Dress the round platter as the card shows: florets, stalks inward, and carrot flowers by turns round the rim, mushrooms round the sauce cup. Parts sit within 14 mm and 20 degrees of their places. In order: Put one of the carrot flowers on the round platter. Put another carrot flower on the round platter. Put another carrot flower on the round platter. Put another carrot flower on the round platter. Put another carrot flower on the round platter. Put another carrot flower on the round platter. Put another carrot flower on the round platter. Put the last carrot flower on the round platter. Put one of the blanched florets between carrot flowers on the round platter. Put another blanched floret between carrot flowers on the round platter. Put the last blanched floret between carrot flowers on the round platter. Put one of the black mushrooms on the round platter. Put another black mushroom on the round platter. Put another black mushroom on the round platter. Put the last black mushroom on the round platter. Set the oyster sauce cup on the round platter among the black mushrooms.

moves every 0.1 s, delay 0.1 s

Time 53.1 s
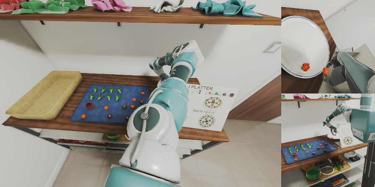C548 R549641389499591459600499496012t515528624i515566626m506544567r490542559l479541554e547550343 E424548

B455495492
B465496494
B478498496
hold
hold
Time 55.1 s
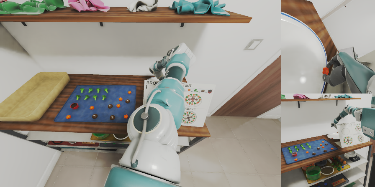C548 R549653390498591459600500496012t515528624i515566626m506544567r490542559l479541554e539554347 E424548

R499511499
R499508499
hold
hold
Rt501507498i501493498m500501499
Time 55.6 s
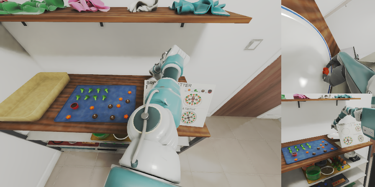C548 R550657391499591459600500496012t515528624i515566626m506544567r490542559l479541554e536556349 E424548

Rt501508498i501492498m500501498r500500499l500500499
Rt501507499i501494499
Rt500502500i500498500m500499500
Rt500499500i500501500m500499501r500500501l500500501
R499500497t500498500i500502500r500500501e493501502
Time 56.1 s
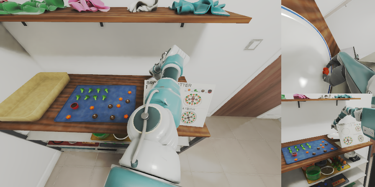C548 R550657391499591459600500496013t514527624i515566626m506544566r490542559l478541553e535556349 E424548

R499499497t500498500i500503500m500500501
R499495497t501498500i500503500
R500490497t501494500i500507500m500500502r500500501
R500484498t501494500i500507500m500501503r500499503l500500502
R496480499500499500500i500504500m500500506r500498503
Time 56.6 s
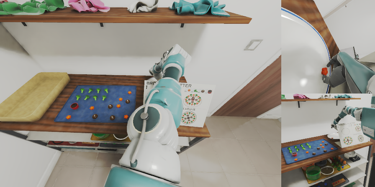C548 R549655390498591460600500496020t515522624i515572625m506544567r490542560l478541554e537555348 E424548

R489477502501495500500r500498503
R480476506502491500500m500499504r500499503l500500502
R469478511504486500500m500500502
R460482515505481501500r500501503l501499503
R451488517505476501500
